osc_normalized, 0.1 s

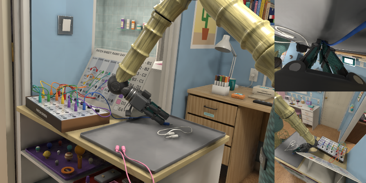R 500 -502 854, -84 -13 -53, 15 -99 0, 7. Base. Camera 329 594 1217, 25 -94 -23, -96 -27 8

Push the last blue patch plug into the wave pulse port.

[0.000, 0.000, 0.000, 0.000, 0.000, 0.000, 0.99, 0.000, 0.000, 0.000]
